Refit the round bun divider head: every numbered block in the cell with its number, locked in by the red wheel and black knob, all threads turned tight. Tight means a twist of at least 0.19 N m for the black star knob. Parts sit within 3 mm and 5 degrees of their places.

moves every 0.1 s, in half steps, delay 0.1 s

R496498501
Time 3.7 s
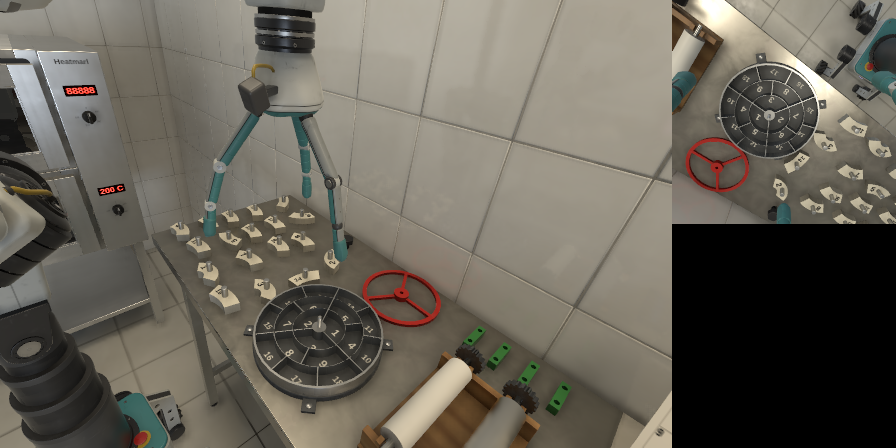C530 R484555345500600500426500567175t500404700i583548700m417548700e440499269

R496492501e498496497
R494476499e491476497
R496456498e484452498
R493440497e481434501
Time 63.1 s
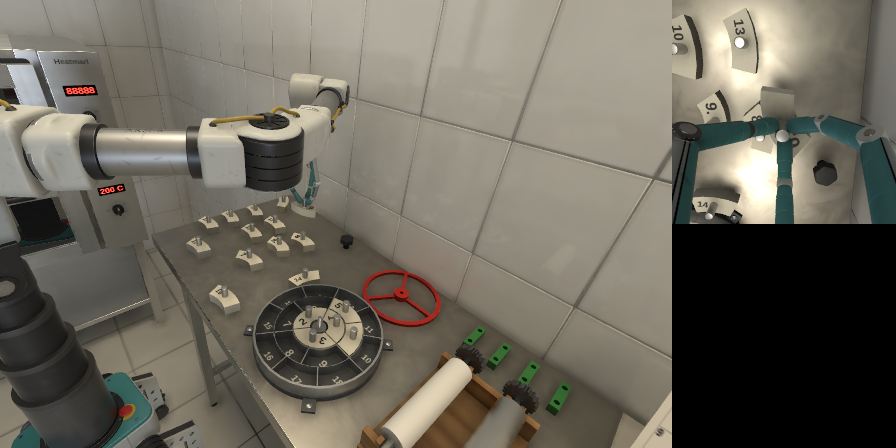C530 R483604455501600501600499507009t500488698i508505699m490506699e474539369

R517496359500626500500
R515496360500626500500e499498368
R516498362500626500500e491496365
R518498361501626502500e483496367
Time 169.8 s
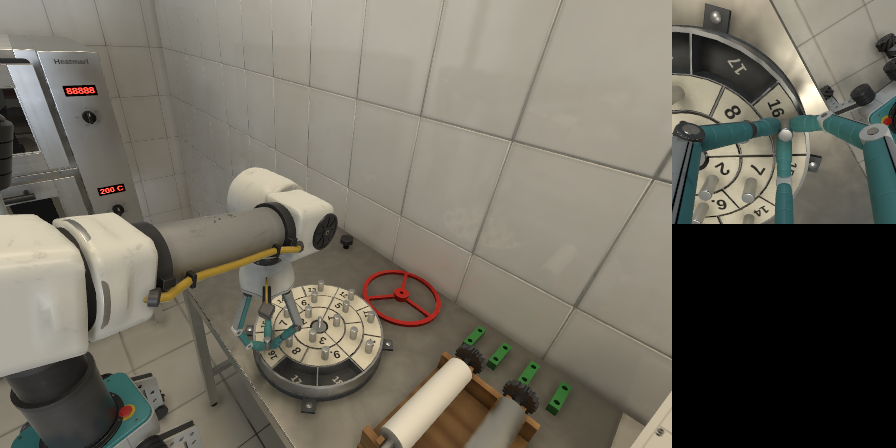C530 R475622349497600504406496534009t500490699i511506699m491505699e434527272

Rt500506498i492495497m508495497
R498494501t500501500i499499500m501499500
R498482501t500499500i501500500m499500500
R497466502t500499500i501501500m499501500
R492448509499492498500t500498500i501501500m499501500
R484440521499480498500t500498500i502501500m498501500e503508501
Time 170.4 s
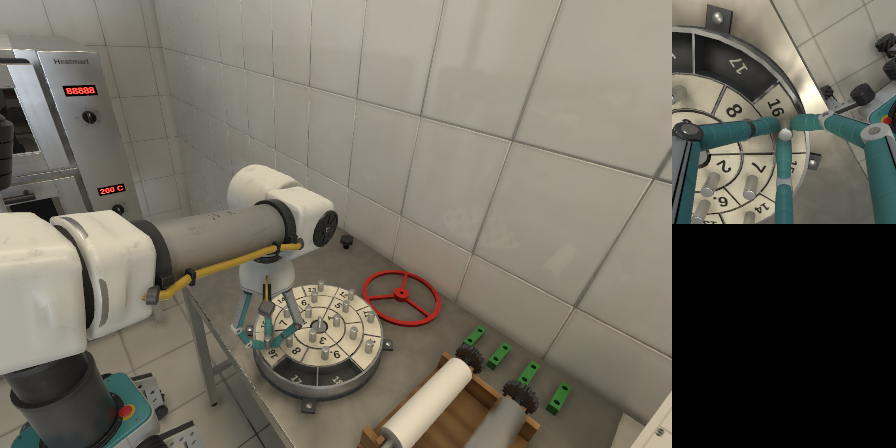C530 R475620350497600504406496534013t500488699i513507699m490506700e433527272

R470452549499456498500t500493500i506503500m493504500
R455472578500432500500t500491500i506504500m492505500
R440488605500408500500
R429496623499392498500m497502500
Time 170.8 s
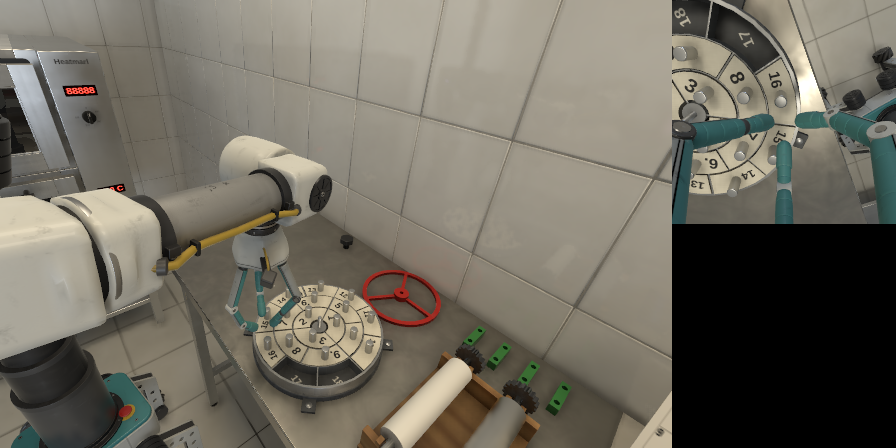C530 R471612356497600503401497515026t500481699i518510699m484510700e436528274

R422496631499382498500
R418498636499380498500
R418498636500378500500
R418498636502378499500
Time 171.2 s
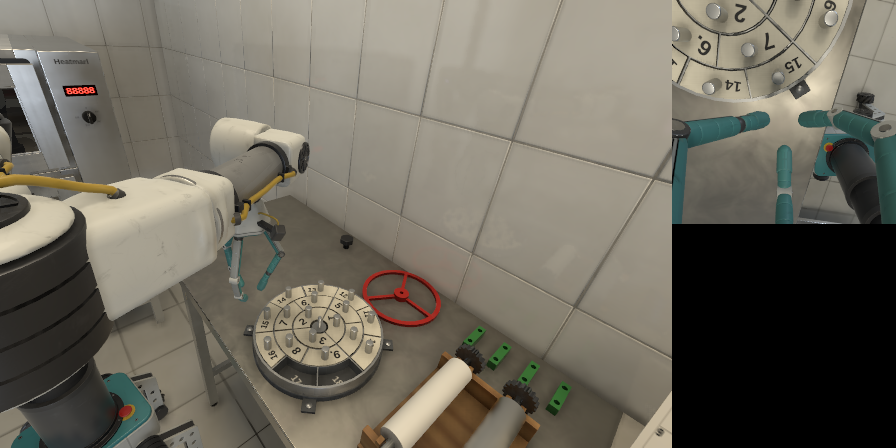C530 R460612376497600500411497454032t500478699i519511700m481512700e452534288

R418496636502378499500
R418496636502378499500e574546660
R418496636502380499500
R418496636502380499500
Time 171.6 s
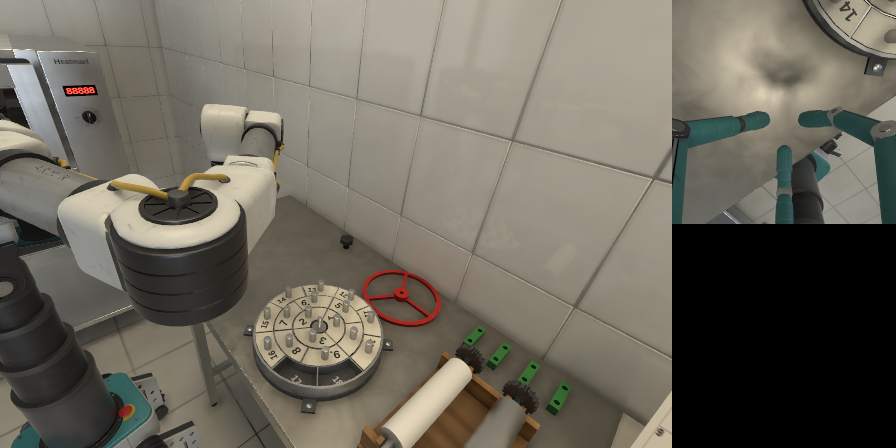C530 R447612398497600498461498408032t500478699i519511700m481512700e467543313

R417498634502378499500
R416498632503378498500
R418498631503378498500e505516667
R419498633504378500500
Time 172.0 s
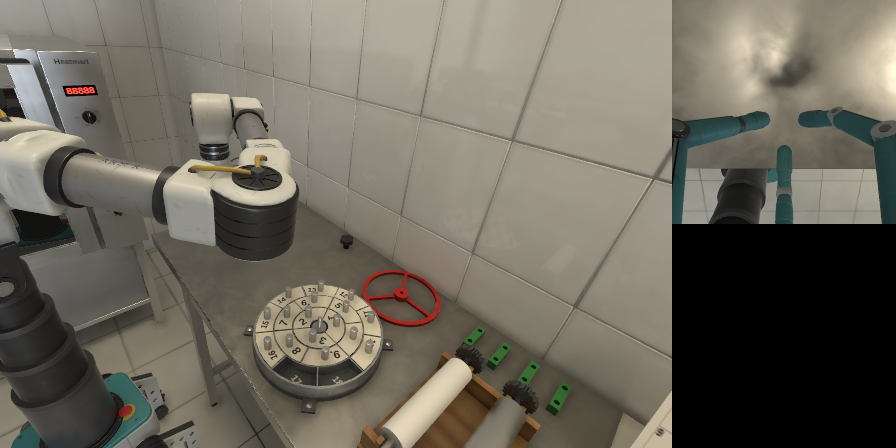C530 R435612420499600498528498404032t500478699i519511700m481512700e474549343

R419496633503378501500
R419498633503378501500
R422502627503384501500
R428510616503392501500
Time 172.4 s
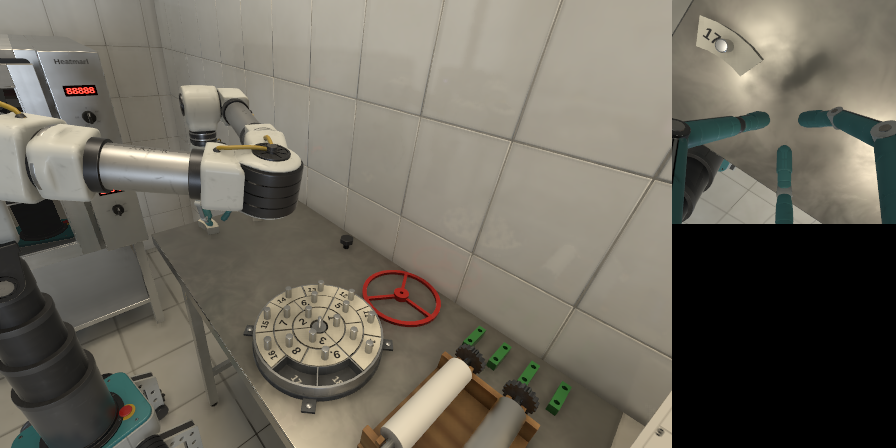C530 R422612442500600499583499444032t500478699i519511700m481512700e472550371

R441520591503414501500
R459524565503438501500
R477518536503464501500
R488510516
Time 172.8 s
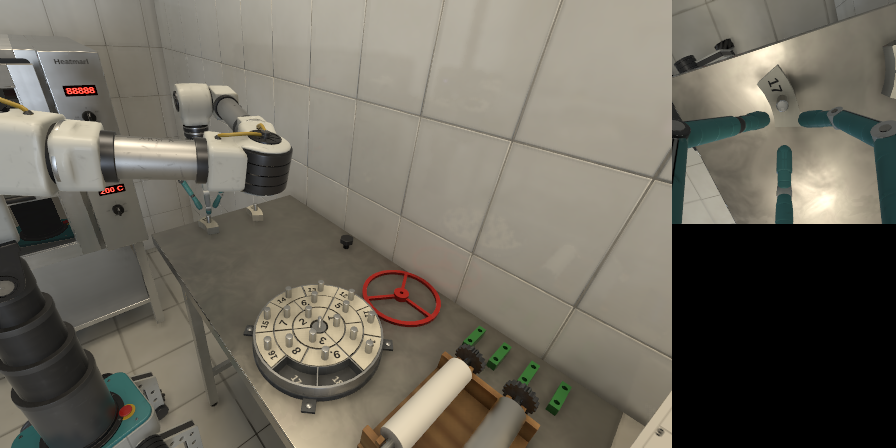C530 R412615459500600499600500492032t500478699i519511700m481512700e466551389

hold
hold
hold
R497508499t500502500i498498500m503498500
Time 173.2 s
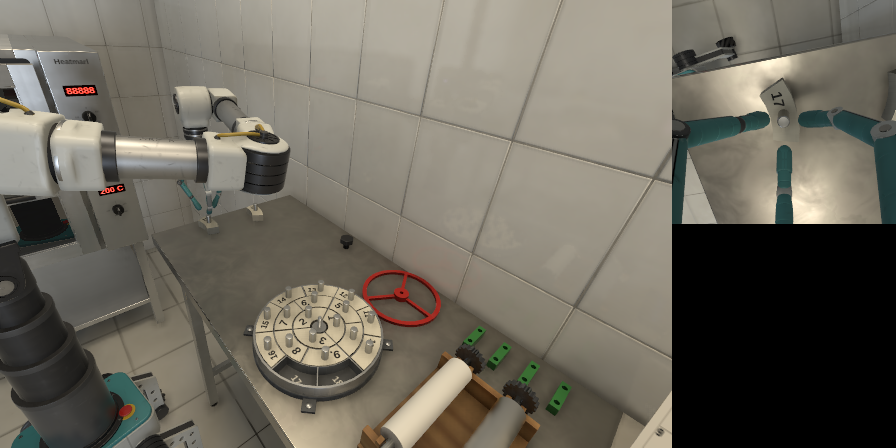C530 R411616461500600500600500500032t500478699i519511700m481512700e465552391

R497520499t500504500i496497500m505497500
R497534499t500504500i496497500
R498540501t500504500i495498500m505497500
R498536501t500504500i495498500m505497500
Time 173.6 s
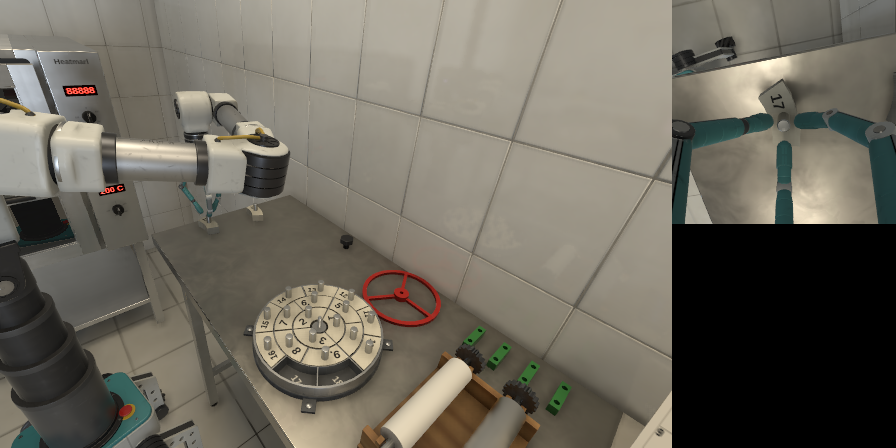C530 R411620461500600500600500500022t500482699i515508700m485509700e465554391

R497526499t500504500i496498500m505497500
Rt500504500i496497500m505497500
Rt500504500i496497500m505497500
Rt500499500i499499500m501499499
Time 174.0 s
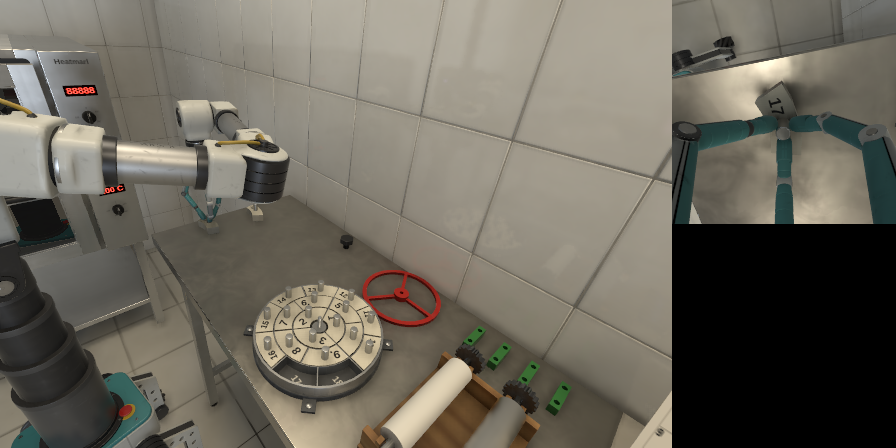C530 R411624461500600500600500500011t500487699i510506700m491506700e465556390

Rt500504498i494497497m506496497
Rt500508497i489494495m511493495
Rt500511496i486493494m514492494
Ri487493495
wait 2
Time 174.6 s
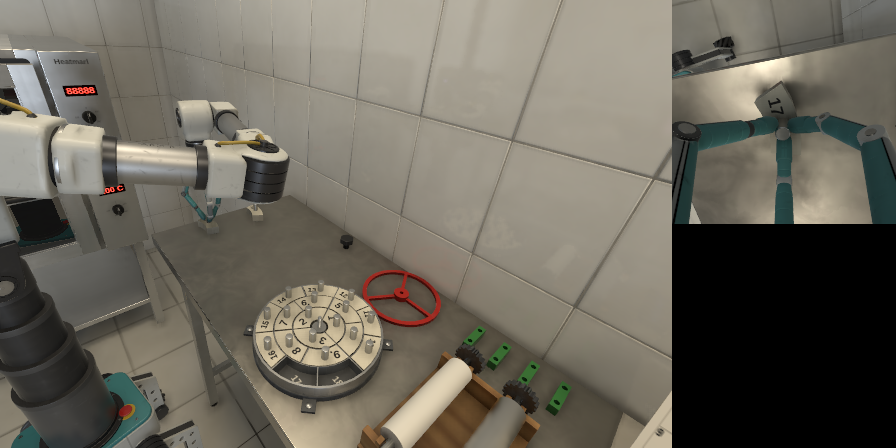C530 R411624461500600500600500500009t500488698i509505699m492505699e465556390

R497480499
R497460499
R500424496500504500500
R506400485500510500500
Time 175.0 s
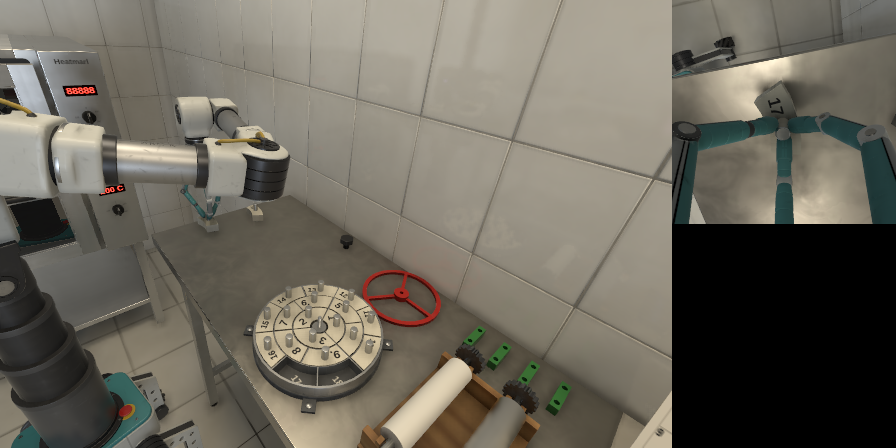C530 R411621461500600500600500500009t500488698i509505699m492505699e465555390

R521398463500524500500
R539416434499540498500
R558446403500560500500
R573472376500576500500
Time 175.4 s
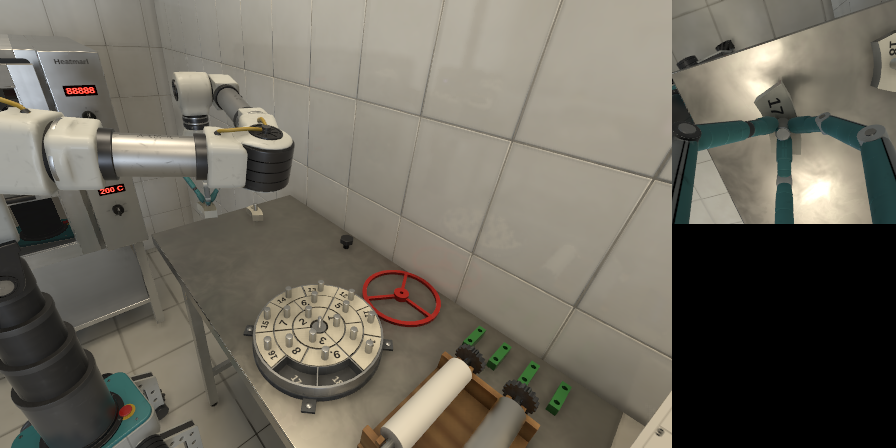C530 R416606454500600500599500485009t500488698i509505699m492505699e468548386

R583488361500586500500e539490329
R586496355498590501500e529488311
R588498354498590501500
R586498355498590501500
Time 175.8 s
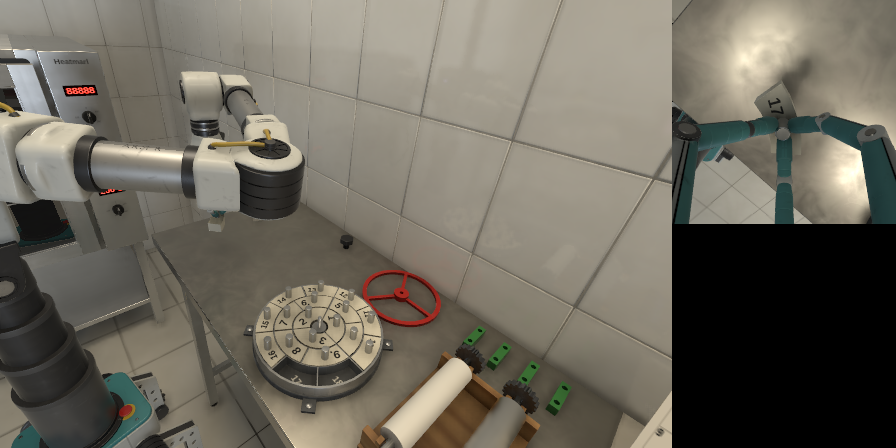C530 R430604432500600501581501442009t500488698i509505699m492505699e474546361

R586496355497592499500
R586496355497592499500
R586496355497592499500
R588498354499590498500
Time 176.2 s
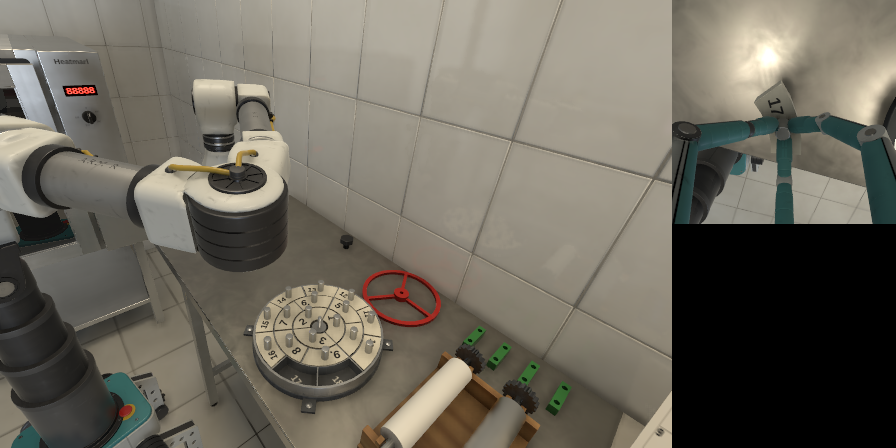C530 R444604409500600501542501409009t500488698i509505699m492505699e473544329

R588496354499590498500
R588496354499590498500
R586496355498592501500i488492494m513491494
R586496355498592501500e394460365
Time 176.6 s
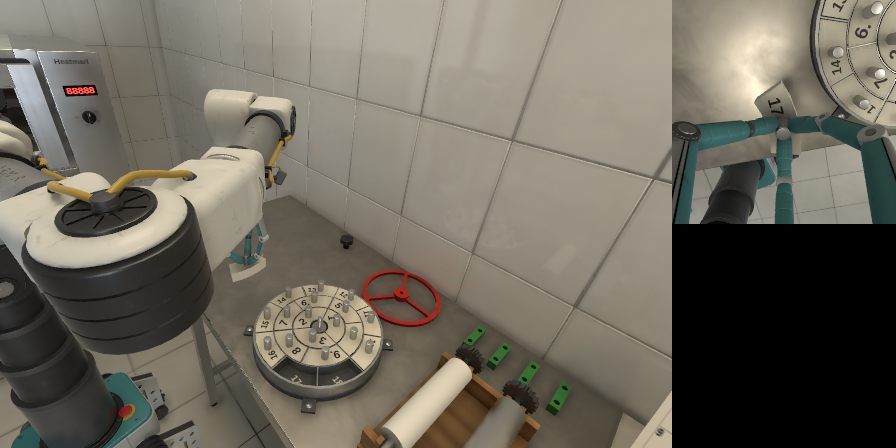C530 R459604385500600501492501400009t500488698i509505699m492505699e460538299

R588496354499592498500e395464387
R588496354499590498500e399472403
R586498355499590498500
R583498359499588498500
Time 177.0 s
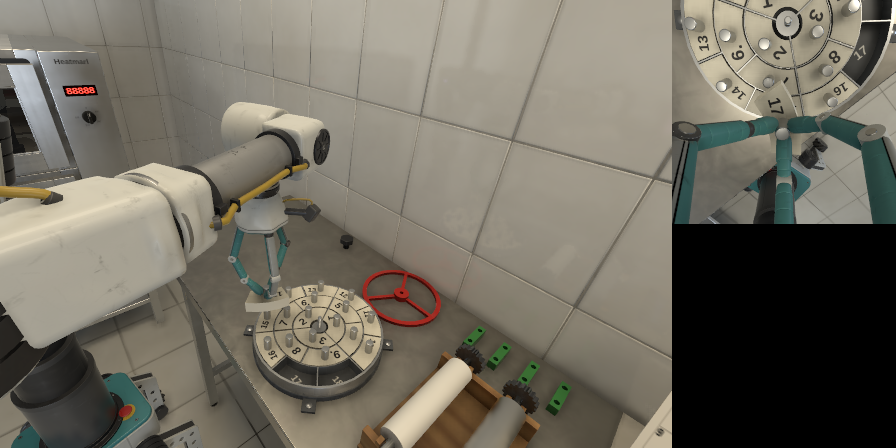C530 R474604361500600501443500418009t500487698i509505699m492505699e444532280

R575500373499578498500
R562506394499566498500
R542524428499544498500e470498480
R523542459499526498500
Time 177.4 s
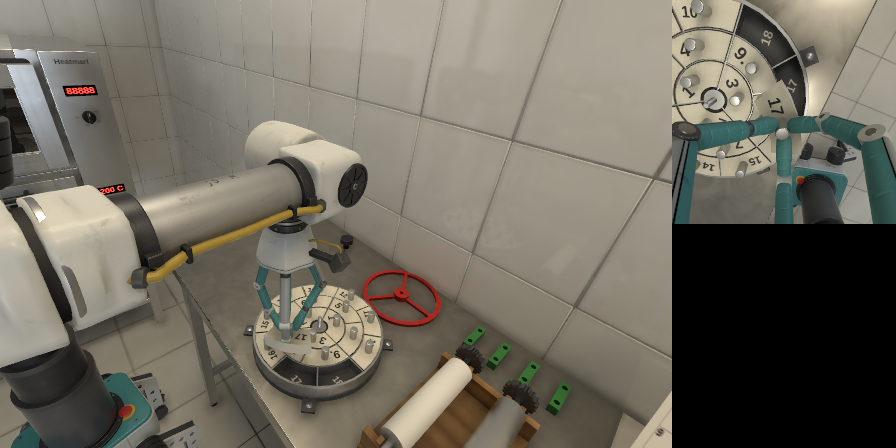C530 R486605341500600500414500449009t500487698i509505699m492505699e432528271

R509548483499512498500
R502542495
R499526498
hold
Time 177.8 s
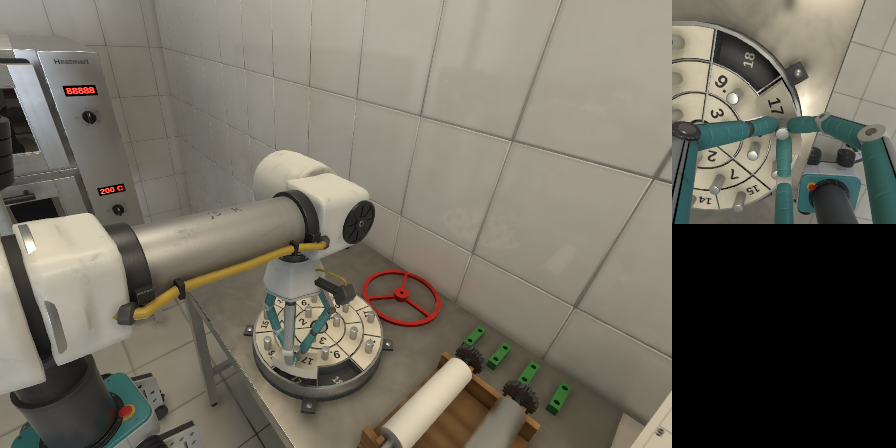C530 R488613337501600500410501456009t500487698i509505699m492505699e430528270

R498502501500500500500
R497498502
hold
hold
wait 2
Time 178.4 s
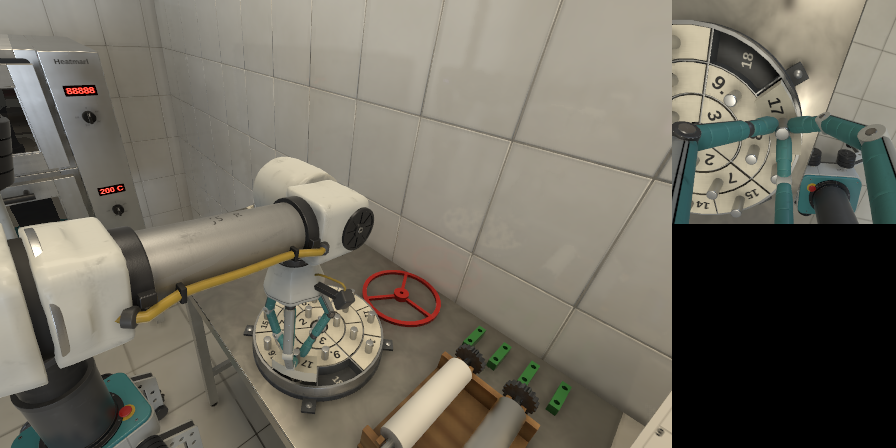C530 R488614337500600500410500456009t500487698i509505699m492505699e431528270

R499496503
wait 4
R496498500
R497502499504502502500
R497504499
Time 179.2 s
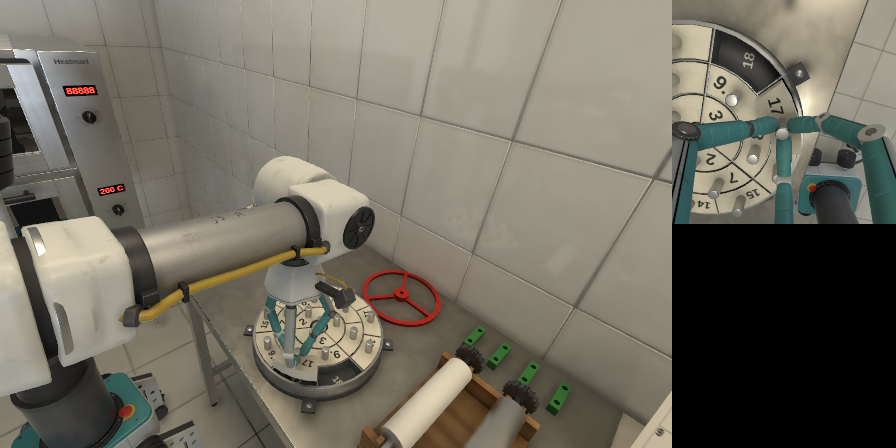C530 R488614338500600500410500456009t500487698i509505699m492505699e431528270

R499508498
R497508499
R497506499
R498504501
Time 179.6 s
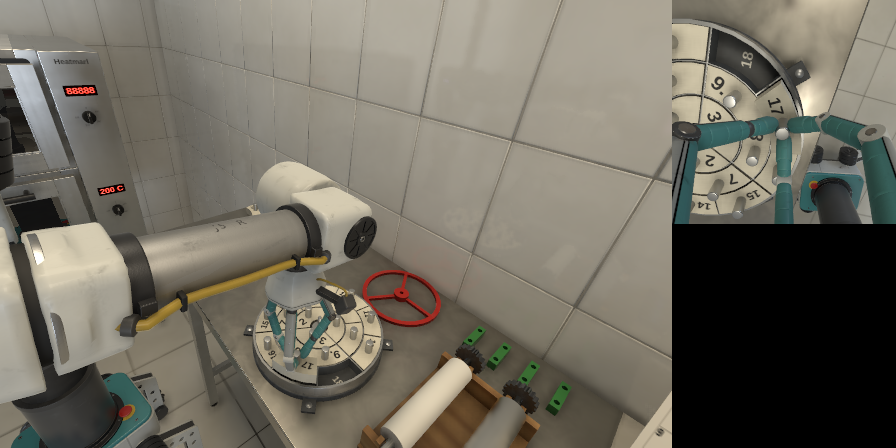C530 R488615338499600502410500457009t500487698i509505699m492505699e431528270

R498504501
R498506501
R497508502
R496510500
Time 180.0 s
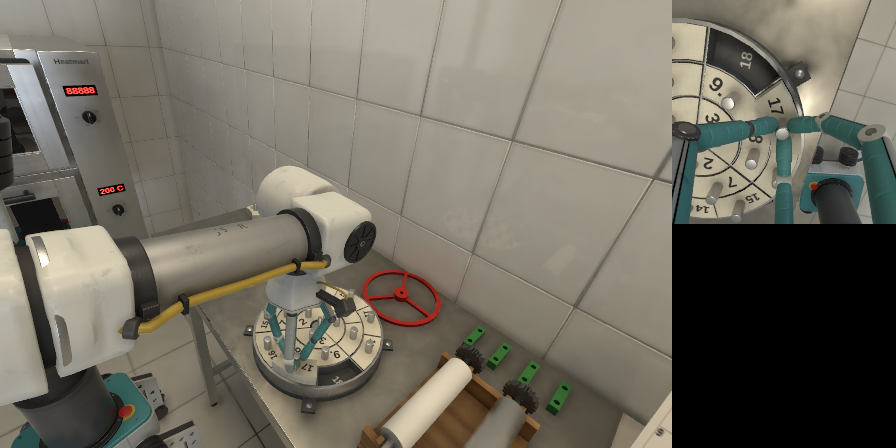C530 R488617338499600502410500457009t500487698i509505699m492505699e431528270

R496512500
R497512499
R498512501
R498512501
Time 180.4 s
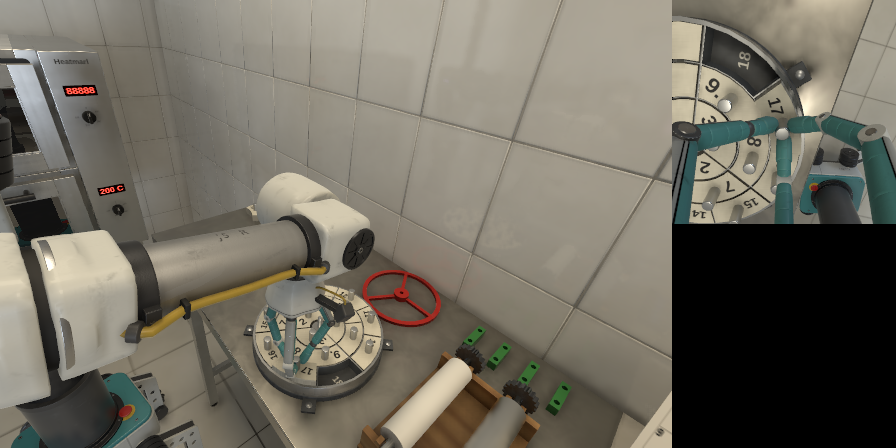C530 R488619337499600502410500457009t500487698i509505699m492505699e431528270

R497510502
R496506500
hold
hold
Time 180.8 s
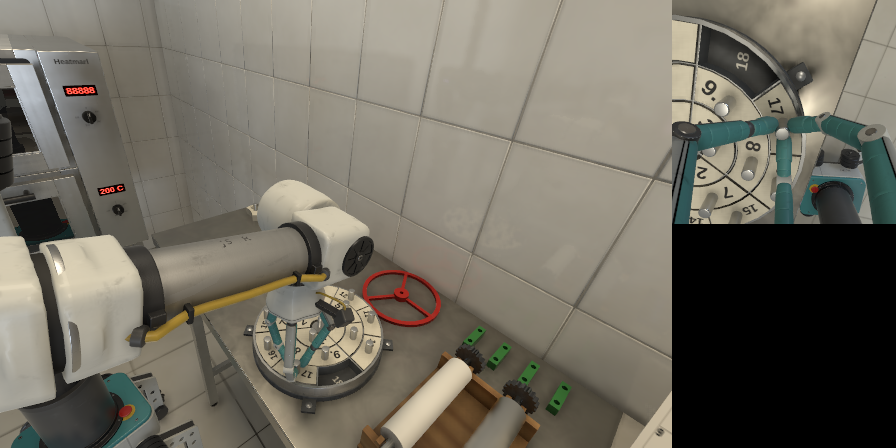C530 R488621338499600502410500457009t500487698i509505699m492505699e432528270

hold
Rt500510497i488492495m512490494
Rt500506499i493495498m508494497
Rt500501500i499499500m501499500
R498490501t500499500i500501500m499501500
R498476501i501501500m499501500
R498458504t500499499i501501499m499501499e496504498
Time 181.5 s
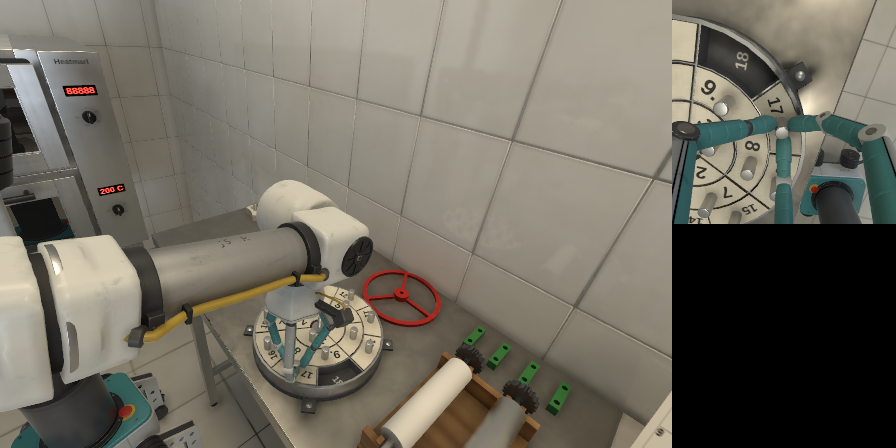C530 R488621337499600502410500457012t500485699i510506699m490505700e432528270

R493444513t500498499i502501499m498501499e500504500
R486446533500502500500t500492500i507504500m491505500e510508506
R476462564t500493501i508505501m491505501
R466480598500502500500t500496501
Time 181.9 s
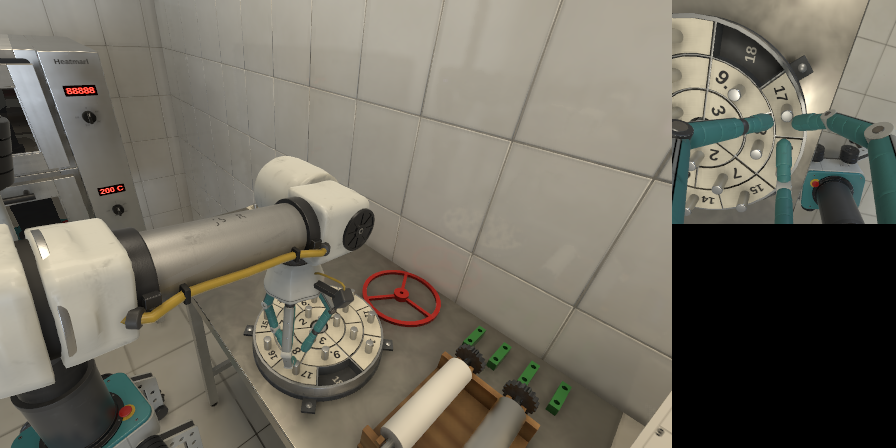C530 R487613340499600502409500457024t500480699i515509699m485509699e431529270

R458490629500502500500
R451496649500504500500
R446496661500504500500
R443498663500506500500
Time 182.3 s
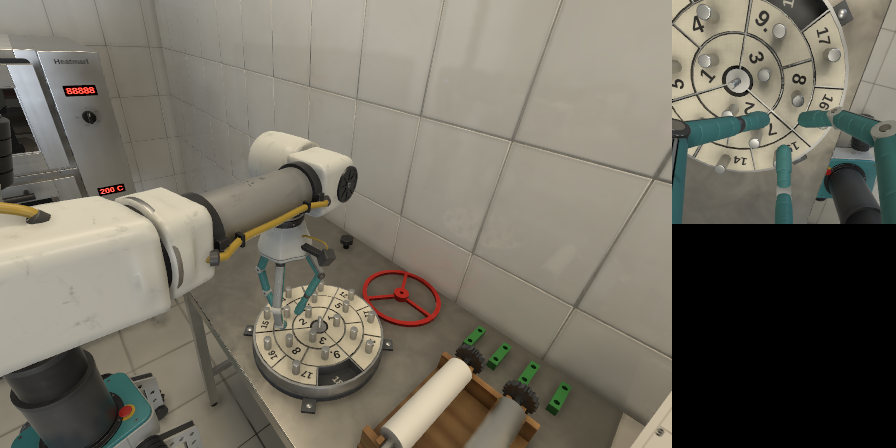C530 R481612361499600502409500459031t500478699i519511699m481511700e442531278

R441498664
R441498664500504500500
R443496663500504500500
R443496663500504500500e579536648
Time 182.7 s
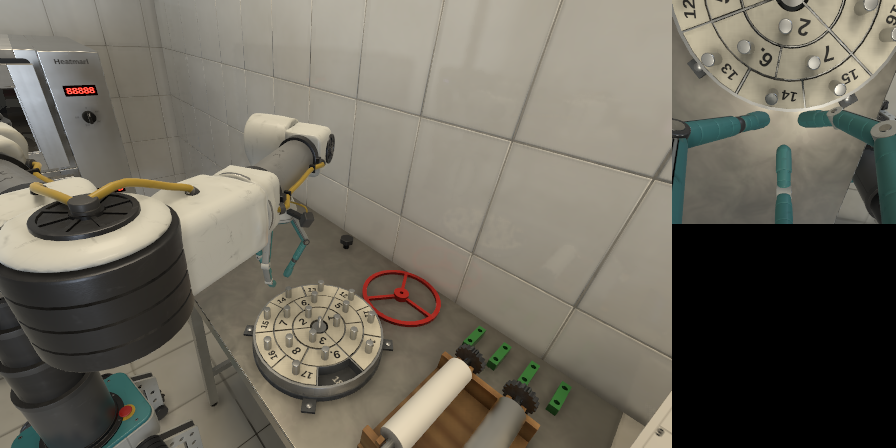C530 R472612387500600501408500461031t500478699i519511699m481511700e458537296

R443496663500506500500
R443496663
R443496663499504498500
R443498663501504497500
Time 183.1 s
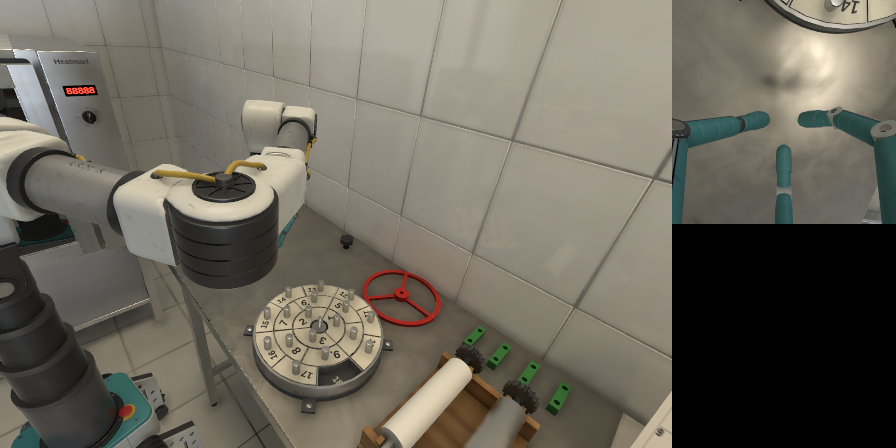C530 R464612414499600500407499464031t500478699i519511699m481511700e471543322

R443498663502504499500
R442498661502506499500
R442496661
R443496663502504499500
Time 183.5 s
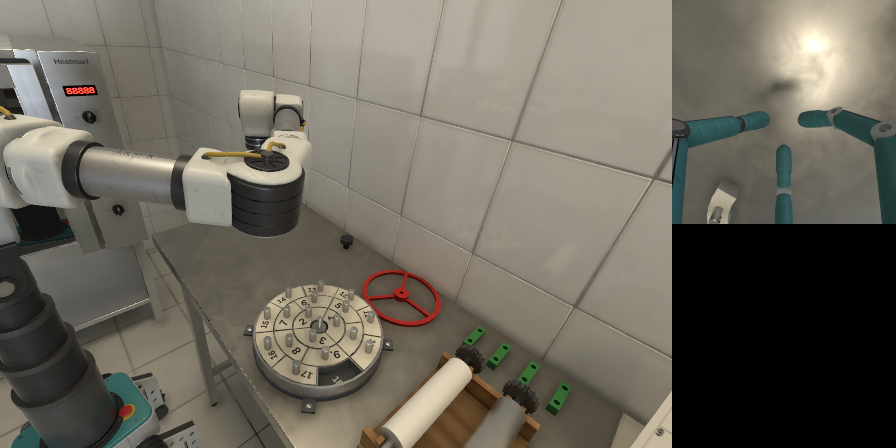C530 R455612441500600500406500466031t500478699i519511699m481511700e475547351

R443496663500504500500
R443498659500504500500
R446504648501504497500
R453512628501504497500
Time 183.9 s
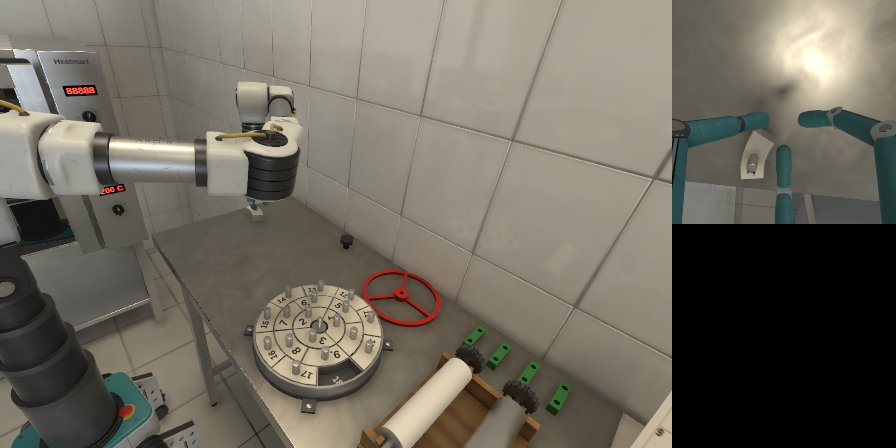C530 R446612467499600499405499468031t500478699i519511699m481511700e470548379

R465520596
R476522564
R486516533
R493508513
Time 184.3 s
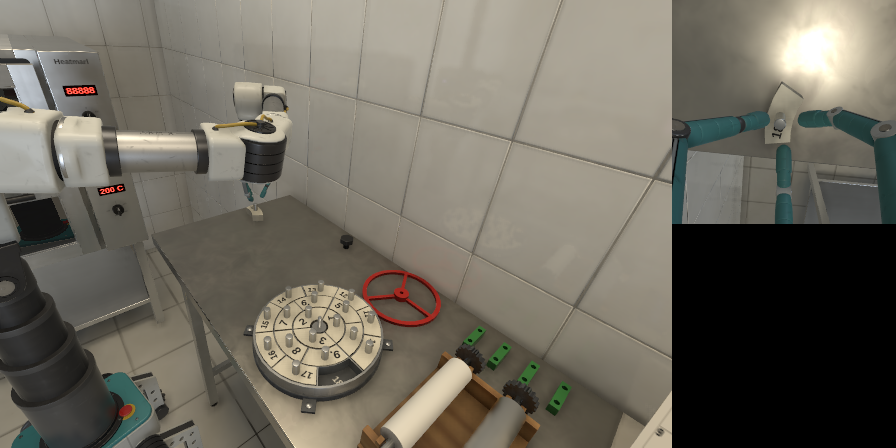C530 R441615483500600499405500470031t500478699i519511699m481511700e463549396

hold
hold
hold
hold
hold
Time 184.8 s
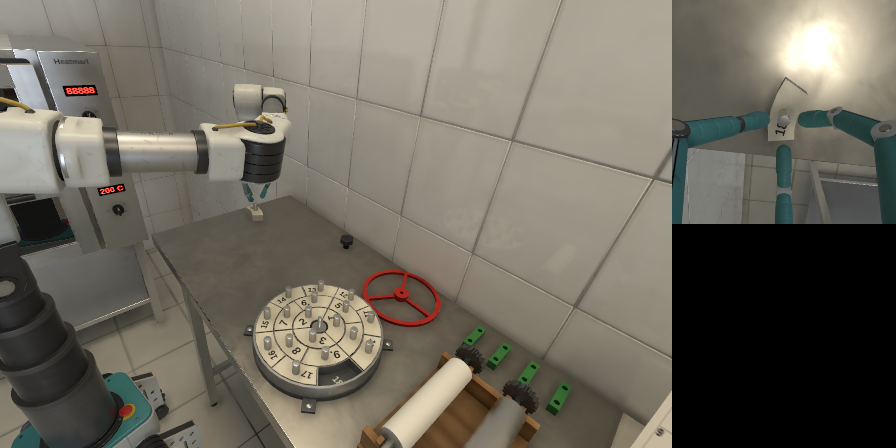C530 R441616484500600500405500470031t500478699i519511699m481511700e462550398

hold
R496498498
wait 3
R497508499t500501500i499499500m502499500
R497520499t500505500i496498500m505498500
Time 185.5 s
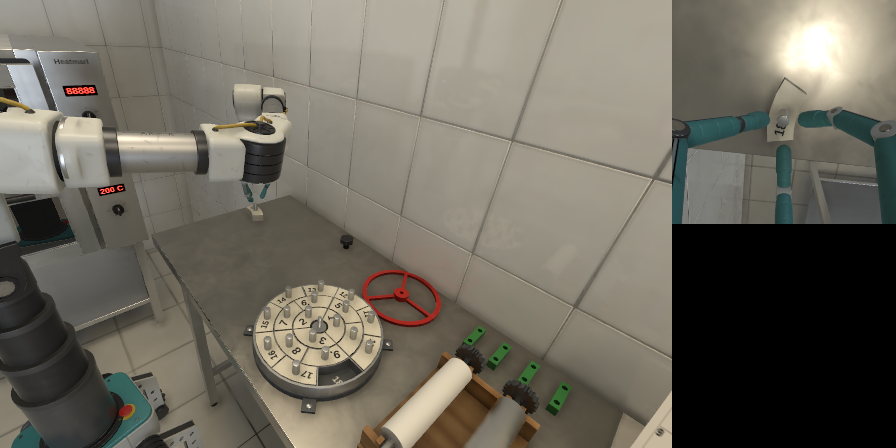C530 R441616483500600500405500470031t500478699i519511699m481511700e462550397

R496534498m505498500
R497540499t500505500i496498500m505497500
R497536499t500505500i496498500m504497500
R497526499t500505500i496498500m504497500
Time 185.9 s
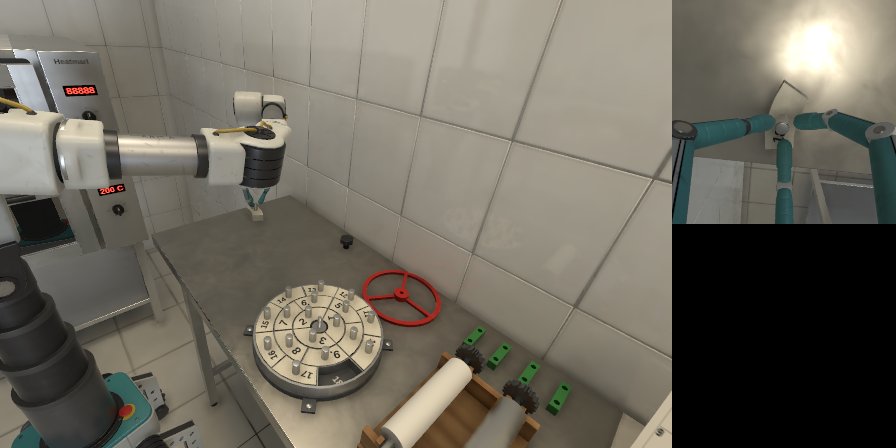C530 R441621483500600500405500470019t500484699i514508699m487508700e462552397

Rt500505500i496498500m505497500
Rt500499500i496498500m505497500
Ri496497500m500500499
Rt500505498i496497498m505497497
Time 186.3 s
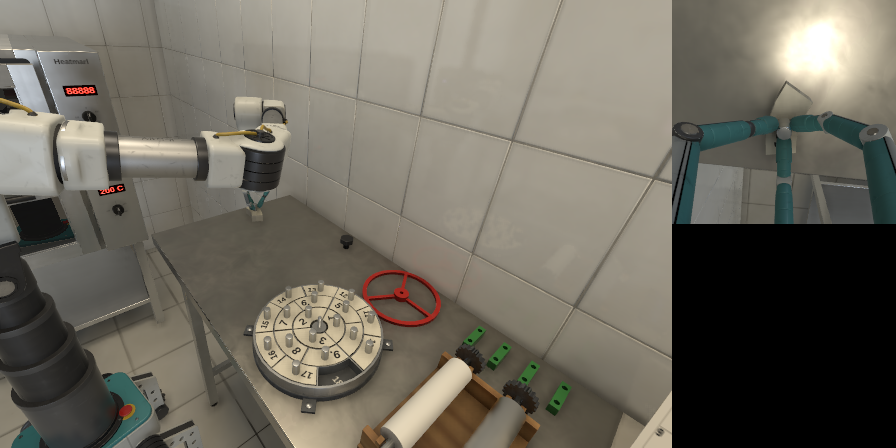C530 R441624483500600500405500470012t500486700i511506700m491505700e462553397

Rt500510497i491495496m510494495
Ri491495496m511494496
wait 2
R496480500
R497460499
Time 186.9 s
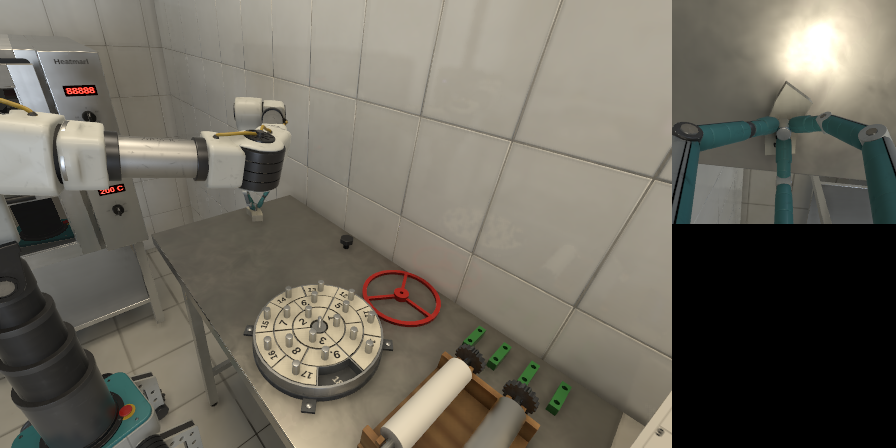C530 R441624483500600500405500470009t500488699i510506699m491505699e462554397

R500424496500502500500e507460496
R505398484500506500500
R516396459500516500500t500508498i489494496m512494496
R529414429500526500500t500510497i488493495m513493495
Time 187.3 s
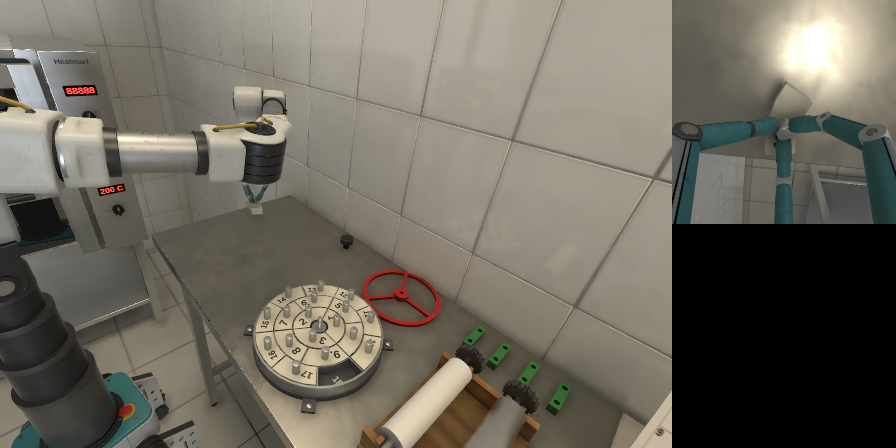C530 R441615483500600500404500471009t500488699i510506699m491505699e463548397

R546446394500536500500i487492494m515492494
R559472368500544500500
R565488351500550500500
R566494345498552501500t500510496
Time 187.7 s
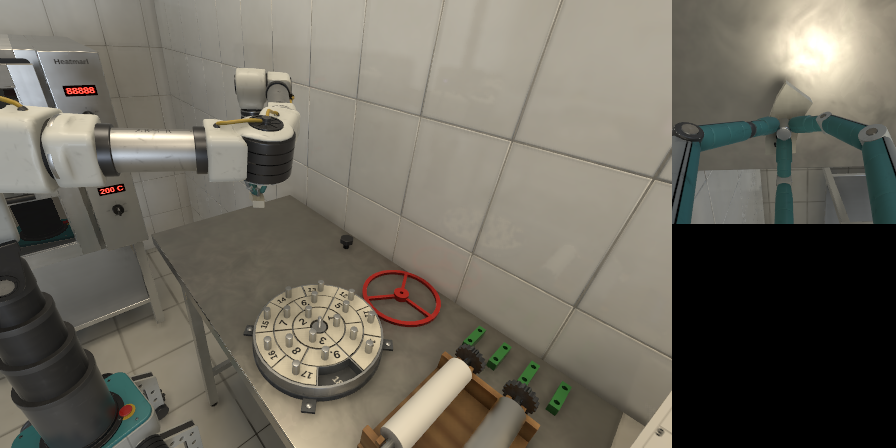C530 R448604468500600500401500488009t500489699i510506699m492505699e470544382

R567496343498554501500
R566498344498554501500
R567498343498554501500
R566498344498554501500
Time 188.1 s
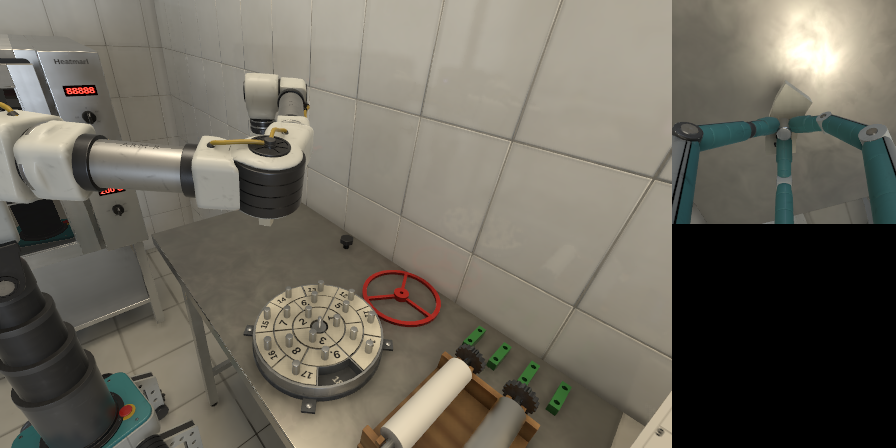C530 R460604443500600501402500518009t500489699i510506699m492505699e475545356

R567498343498554501500
R568496344498554501500
R567496343497554499500t500510497i486493495m515493494
R567496345497554499500
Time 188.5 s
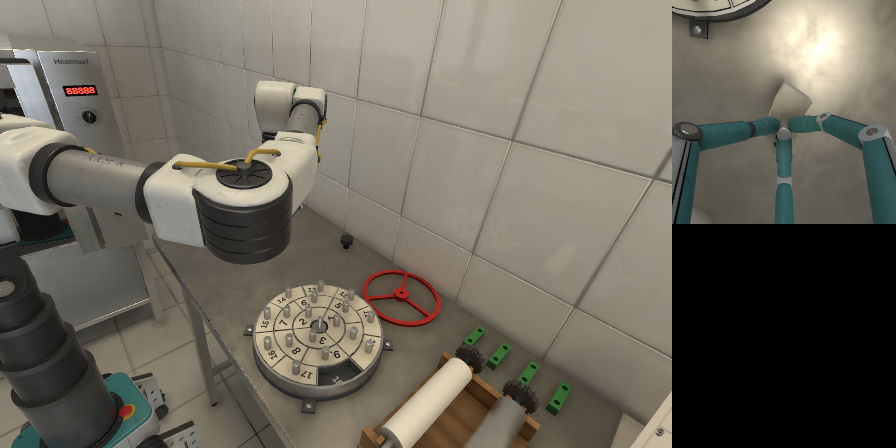C530 R471604417500600501412499547009t500489699i510506699m492505699e473543329

R567496345497554499500
R568496344498554501500m512490495
R567496343500554500500t500511496i490489494m509490495
R567496343500554500500
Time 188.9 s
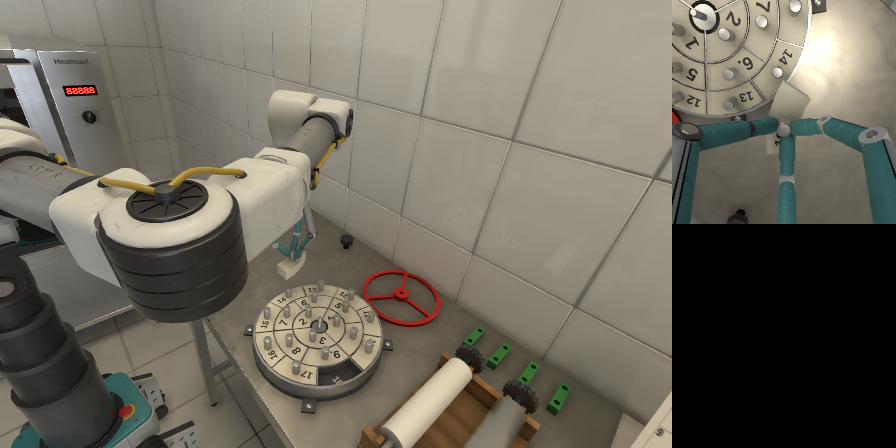C530 R483604392500600500430500571008t500488699i508508699m495506699e464539306

R567496343499554498500e428476396
R567496343497554499500i491490496m508491496e427476411
R567498345499554498500e432482424
R566498348499552498500
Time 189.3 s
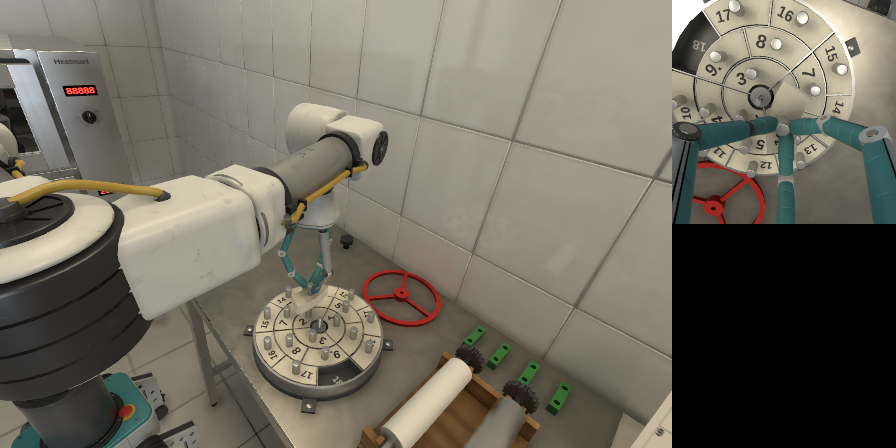C530 R494604366500600500455500589008t500487699i508507698m495505698e452535288

R558500364499546498500t500513496i491489495
R548506386497538499500
R532524422497526499500m507490496
R518542455499516498500
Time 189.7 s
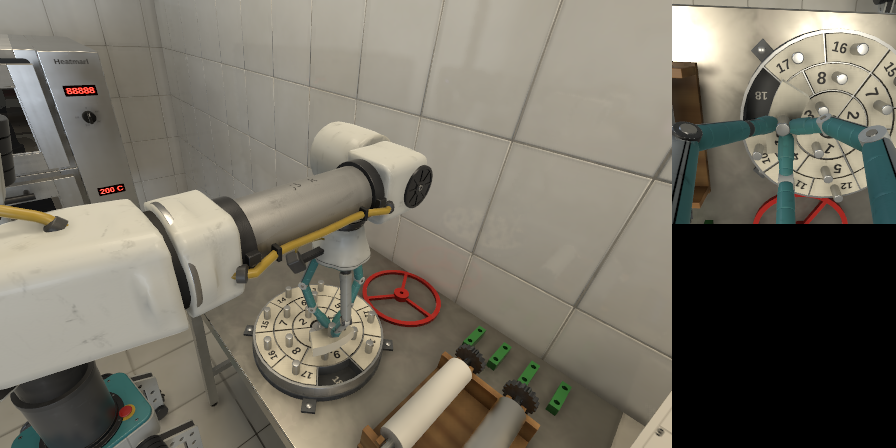C530 R504605343500600500480500598008t500487699i508507699m495505698e443532279

R505548481
R501542493500504500500i492489496m506491497
R497524499
hold
